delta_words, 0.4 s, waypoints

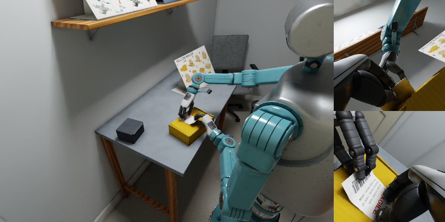R 84 646 818, 0 100 1, -71 0 -70, 26, tips 16 26 124, 21 67 125, 4 67 125. L 139 635 761, -49 45 75, 25 89 -38, 0, tips 15 -41 124, 21 -55 125, 5 -53 125. Base. Camera 734, -3 60 80, 100 5 0

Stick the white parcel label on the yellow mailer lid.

R right 1 down 11 tipaway 0 close 9t500506498i499496500m500498500 L left 2 up 2 away 3 open 19t500512500i500491500m500491500
